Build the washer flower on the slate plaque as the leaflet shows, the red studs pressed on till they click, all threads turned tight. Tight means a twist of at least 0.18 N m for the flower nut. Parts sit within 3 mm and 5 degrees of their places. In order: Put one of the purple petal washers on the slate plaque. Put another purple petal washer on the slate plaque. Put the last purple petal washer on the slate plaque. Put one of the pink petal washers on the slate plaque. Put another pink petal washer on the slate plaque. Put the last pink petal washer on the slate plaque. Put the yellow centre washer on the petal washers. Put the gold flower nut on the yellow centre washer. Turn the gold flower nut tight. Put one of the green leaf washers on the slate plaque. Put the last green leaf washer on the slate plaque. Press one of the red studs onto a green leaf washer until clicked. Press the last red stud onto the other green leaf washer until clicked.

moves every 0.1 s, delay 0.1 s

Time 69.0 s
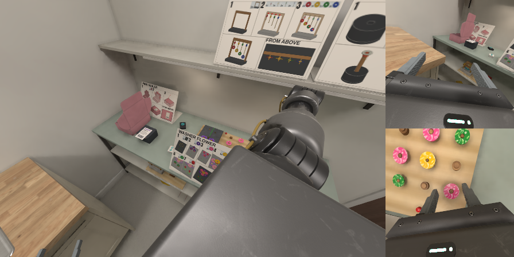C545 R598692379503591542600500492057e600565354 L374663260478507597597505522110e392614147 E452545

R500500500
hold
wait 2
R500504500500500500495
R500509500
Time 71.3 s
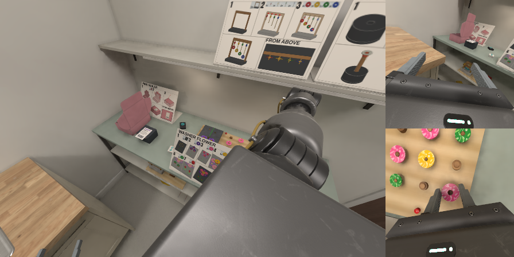C545 R597693379503591542600500492043e600567354 L374663260478507597597505522110e392614147 E452545

R463477517500492500500
R452484521500489500500
R447491523500487500500
R445495525500486500500
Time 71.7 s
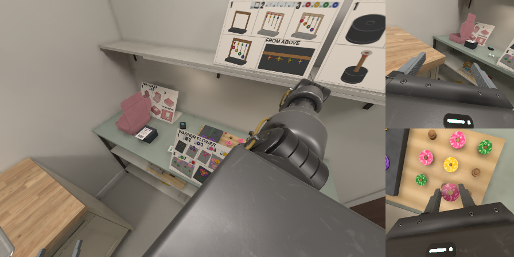C545 R582685386498591542600500504043e601560355 L374663260478507597597505522110e393614148 E452545

R444497525500487500500
R444497524500487500500
R444497523500486500500
R445498524500486500500
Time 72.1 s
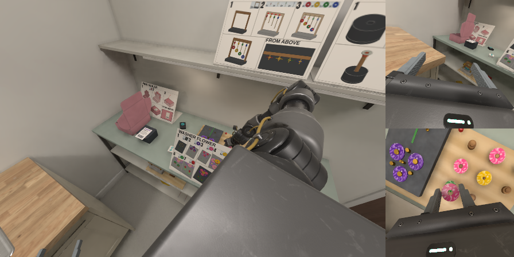C545 R560684395491591541597500523043e597563357 L374663260478507597597505522110e392614147 E452545

R445500524500488500500
R445502524500489501500e473518514
R452507521500491500500
R464513516500495500500
